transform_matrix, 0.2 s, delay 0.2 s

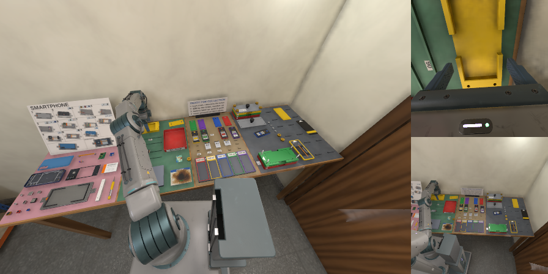R 317 -669 41, 1 0 -100, 21 -98 0, 100. Base. Head -91 47. Camera -78 70 704, -1 -68 -74, -100 2 0
matrix: 0.977 0.214 0.007 0.317 0.214 -0.977 0.001 -0.669 0.007 0.000 -1.000 0.041; gripper: 0.100
base: 0.000 0.000 0.000
head: -1.591 0.827

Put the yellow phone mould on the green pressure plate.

matrix: 0.977 0.214 0.008 0.317 0.214 -0.977 0.000 -0.669 0.007 0.002 -1.000 0.021
head: -1.590 0.827
